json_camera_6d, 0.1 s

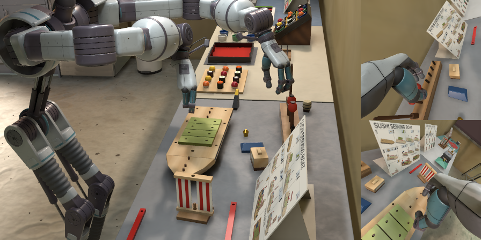R 37 -50 1813, 9 82 57, 3 57 -82, 34, tips 23 21 138, 23 95 140, 8 54 93. L 352 -126 1896, 4 88 47, -61 -35 71, 37, tips 21 -29 153, 34 -86 155, 9 -87 154. Base. Camera 1000, -6 -89 -45
{"right": {"position": [0.037, -0.050, 1.813], "rotation": [0.996, -0.090, -0.025, 0.031, 0.570, -0.821], "gripper": 0.034, "thumb": [0.023, 0.021, 0.138], "index": [0.023, 0.095, 0.140], "middle": [0.008, 0.054, 0.093]}, "left": {"position": [0.352, -0.126, 1.896], "rotation": [-0.793, 0.314, -0.523, -0.608, -0.350, 0.712], "gripper": 0.037, "thumb": [0.021, -0.029, 0.153], "index": [0.034, -0.086, 0.155], "middle": [0.009, -0.087, 0.154]}, "base": [0.000, 0.000, 0.000]}

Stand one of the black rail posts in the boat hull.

{"right": {"position": [0.034, -0.048, 1.799], "rotation": [0.995, -0.102, -0.002, 0.057, 0.568, -0.821], "gripper": 0.035, "thumb": [0.023, 0.020, 0.138], "index": [0.024, 0.095, 0.140], "middle": [0.008, 0.054, 0.093]}, "left": {"position": [0.391, -0.093, 1.878], "rotation": [-0.759, 0.338, -0.556, -0.648, -0.317, 0.692], "gripper": 0.034, "thumb": [0.021, -0.030, 0.153], "index": [0.034, -0.086, 0.154], "middle": [0.010, -0.087, 0.154]}, "base": [0.000, 0.000, 0.000]}
